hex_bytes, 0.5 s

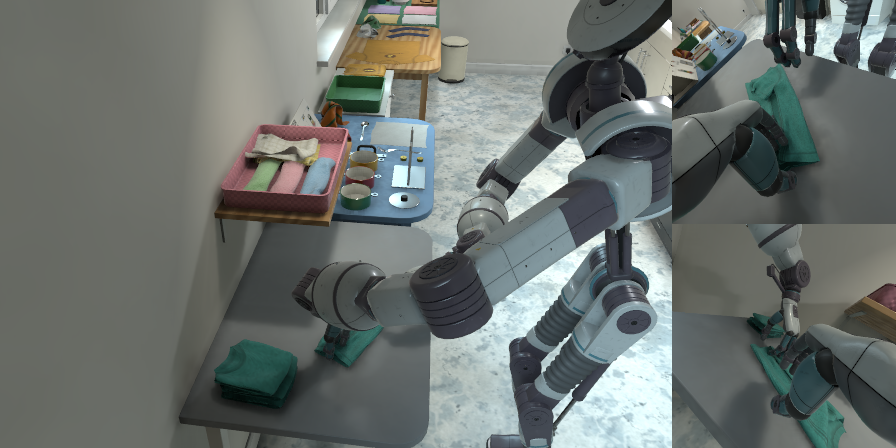R 180 1072 1175, -39 91 -12, -90 -41 -17, 50, tips 21 23 153, 30 93 155, 6 93 155. L -14 1116 1084, -8 98 -19, -40 -20 -90, 49, tips 21 -23 153, 30 -93 154, 6 -93 154. Base. Camera 1892, -1 56 83, 100 1 0

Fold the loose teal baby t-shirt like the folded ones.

86F8118028278217CC94A8008008008008008008008008008F68FE83B7FD8376FB96D800800800800800800800800800800800800
